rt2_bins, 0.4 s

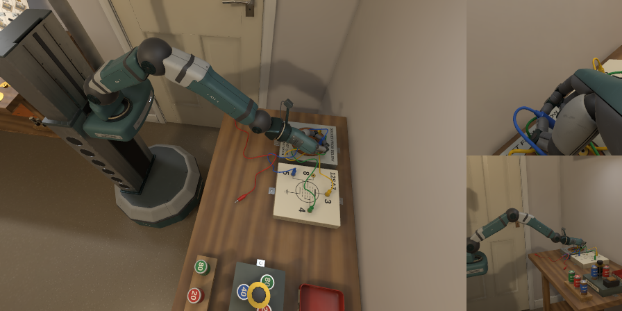R 870 -64 885, 75 49 -44, 54 -84 0, 0, tips 17 36 105, 19 55 108, 7 45 63. Base. Camera 675 -560 1556, -13 50 -85, 98 17 -5

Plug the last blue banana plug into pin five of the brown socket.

0 131 133 112 129 128 131 255 128 128 128 128 128 128 128 128 128 128 128 128
